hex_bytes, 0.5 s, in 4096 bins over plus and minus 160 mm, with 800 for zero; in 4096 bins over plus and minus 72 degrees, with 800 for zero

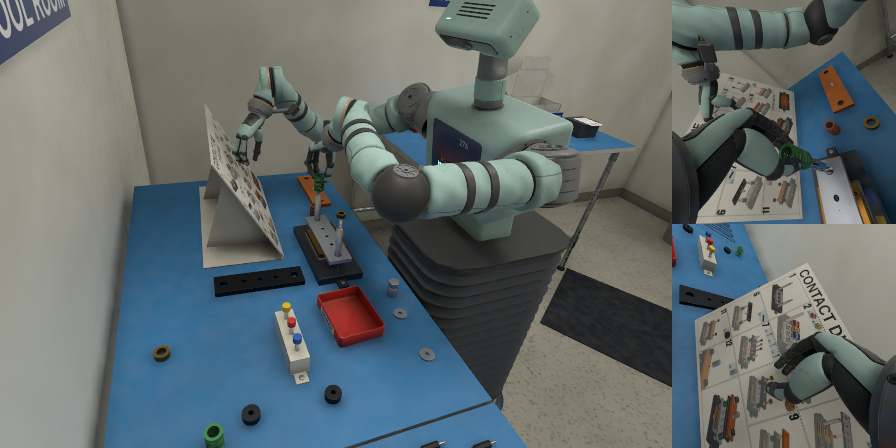R -191 431 974, 0 100 0, -57 0 -82, 21, tips 13 23 104, 18 56 105, 3 57 105. L -7 436 915, 0 100 0, 71 0 -71, 18, tips 13 -22 104, 17 -52 105, 4 -53 105. Base. Camera 619, 4 53 85, 100 -7 0

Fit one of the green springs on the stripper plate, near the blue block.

800800800800800800BCD8008008008008008008008008007FA805B79800800800F4D800800800800800800800800800800800800
